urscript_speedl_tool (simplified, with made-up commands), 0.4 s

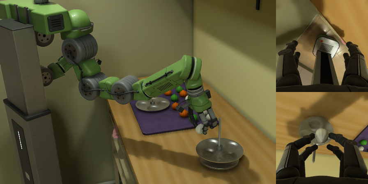R 208 661 1230, 23 97 13, -45 -1 89, 35, tips 19 -25 146, 18 25 147, -18 21 145, -18 -20 145. L -303 761 1957, 0 100 0, 83 0 -56, 126, tips 18 74 147, 18 -74 147, -18 -74 147, -18 74 147. Base. Camera 1663, -2 38 92, 100 6 0

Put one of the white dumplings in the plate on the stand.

right: speedl(in_tool([-0.004, -0.060, 0.093, 0.01, -0.01, 0.07]), a=5)
right: rq_move(215)
right: set_thumb([0.000, 0.000, 0.000])
right: set_index([0.000, 0.000, 0.000])
right: set_middle([0.000, 0.000, 0.000])
right: set_ring([0.000, 0.000, 0.000])
left: speedl(in_tool([0.000, 0.000, 0.000, 0.00, 0.00, 0.00]), a=5)
left: rq_move(0)
left: set_thumb([0.000, 0.000, 0.000])
left: set_index([0.000, 0.000, 0.000])
left: set_middle([0.000, 0.000, 0.000])
left: set_ring([0.000, 0.000, 0.000])
set_base([0.000, 0.000, 0.000])
